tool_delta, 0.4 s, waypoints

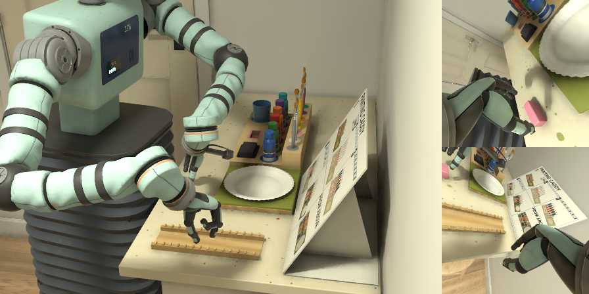R -55 659 960, 0 100 0, 87 0 50, 12, tips 13 22 104, 13 56 106, 5 36 62. L -103 715 1304, -26 96 -1, 6 0 -100, 63, tips 13 -1 105, 18 -77 105, 3 -77 105. Base. Camera 780, -2 44 90, 100 3 0

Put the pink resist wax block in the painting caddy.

R500500500500500500501t500500500i500500500m500500500 L494501511502498509500t500499500i500499501m500500500 B500500499
